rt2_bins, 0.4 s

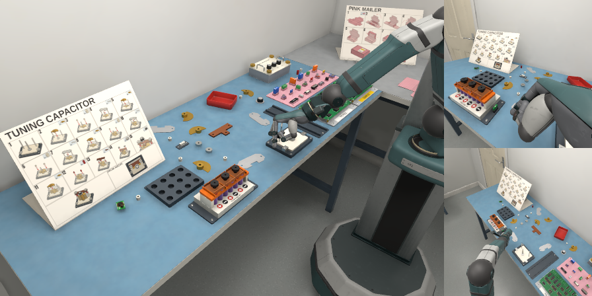R 451 -400 120, 58 3 -81, 5 -100 0, 0, tips 21 44 80, 18 48 125, 7 44 74. Base. Camera 1298 6 797, -64 -47 -60, -61 79 3

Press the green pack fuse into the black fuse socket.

0 128 128 129 128 130 128 255 128 128 128 128 128 128 128 128 128 128 128 128
